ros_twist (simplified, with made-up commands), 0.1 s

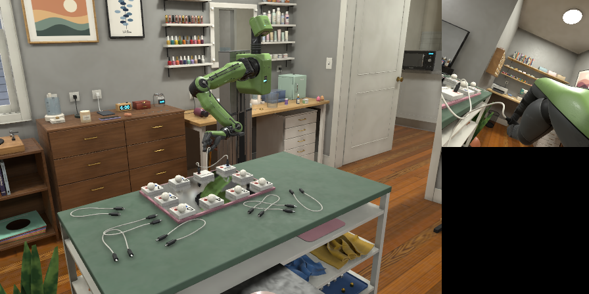R 165 -635 897, -1 -71 -71, -30 -67 68, 0, tips 15 37 124, 16 59 125, 7 45 63, -10 43 56. Base. Camera 1231 -1893 1415, -59 76 -29, 79 61 -2

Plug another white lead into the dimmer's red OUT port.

twist: {linear: {x: 0.000, y: 0.000, z: 0.000}, angular: {x: 0.00, y: 0.00, z: 0.00}}
gripper: {position: 0.000}
thumb: {thumb_x: 0.000, thumb_y: 0.000, thumb_z: 0.000}
index: {index_x: 0.000, index_y: 0.000, index_z: 0.000}
middle: {middle_x: 0.000, middle_y: 0.000, middle_z: 0.000}
ring: {ring_x: 0.000, ring_y: 0.000, ring_z: 0.000}
cmd_vel: {linear: {x: 0.000, y: 0.000}, angular: {z: 0.00}}
